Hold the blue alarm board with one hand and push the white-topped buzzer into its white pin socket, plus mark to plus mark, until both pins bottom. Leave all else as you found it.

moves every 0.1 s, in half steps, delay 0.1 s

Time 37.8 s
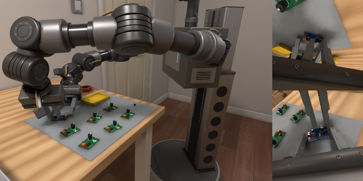C521 R435577382506548412400500494060e481532486 L432572377495586551402504482018e498503360

R502498501 L503424469
R500494503 L504416461
R499486507 L505422464
R498478511 L504442474
R497466524 L503470487
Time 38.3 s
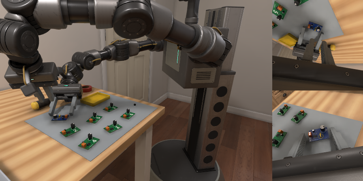C521 R434574383506548412400500494060e479531489 L433553369494586551402504482018e498492366

R498456538 L501490496
R494446559 L500500500
R495442570
R499452562
R500464545
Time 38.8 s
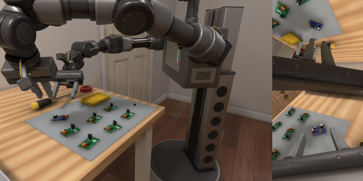C521 R433562397505548412400500494060e468524510 L433552369495586550402504482018e498491367

R502482523
hold
R499500502
hold
hold
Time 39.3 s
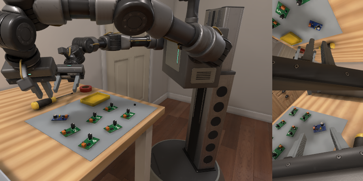C521 R434560400506548412400500494060e466523514 L433552368495586551402504482018e498491367

hold
hold
hold
hold
hold
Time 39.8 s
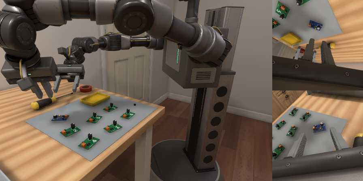C521 R433560400506548412400500494060e467523514 L433552369495586551402504482018e498491367

hold
hold
hold
hold
hold
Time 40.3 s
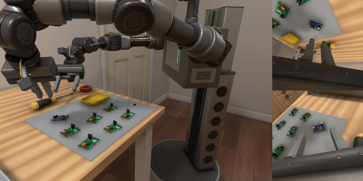C521 R433560400506548412400500494060e467523514 L433552369495586551402504482018e498491367

done
